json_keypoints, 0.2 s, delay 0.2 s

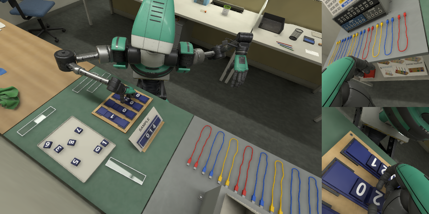R 351 -150 28, 13 0 -99, -85 51 -11, 18, tips 17 24 107, 17 68 108, 7 45 63, -10 43 56, -22 42 51. L 301 459 215, 0 0 -100, -100 0 0, 96, tips 15 12 123, 21 -106 124, 4 -106 125, -13 -107 122, -28 -104 102. Base. Camera 973 -14 821, -59 8 -81, 1 100 9
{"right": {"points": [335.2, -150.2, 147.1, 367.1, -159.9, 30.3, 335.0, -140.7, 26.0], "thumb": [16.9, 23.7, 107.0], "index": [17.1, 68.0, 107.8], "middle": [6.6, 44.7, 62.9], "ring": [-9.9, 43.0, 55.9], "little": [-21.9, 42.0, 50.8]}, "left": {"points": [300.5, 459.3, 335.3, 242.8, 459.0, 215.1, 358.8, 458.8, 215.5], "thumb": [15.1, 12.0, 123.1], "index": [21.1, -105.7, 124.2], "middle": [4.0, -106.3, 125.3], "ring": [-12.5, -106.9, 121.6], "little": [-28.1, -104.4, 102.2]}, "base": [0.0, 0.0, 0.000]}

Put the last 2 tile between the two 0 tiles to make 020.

{"right": {"points": [331.9, -151.5, 140.5, 357.9, -156.4, 22.9, 338.3, -144.9, 20.3], "thumb": [16.6, 30.5, 104.1], "index": [18.2, 59.7, 104.5], "middle": [6.6, 44.2, 63.6], "ring": [-10.2, 42.4, 56.1], "little": [-21.4, 41.6, 51.1]}, "left": {"points": [300.4, 459.1, 335.4, 242.7, 458.9, 215.3, 358.7, 458.6, 215.6]}, "base": [0.1, 0.0, 0.000]}
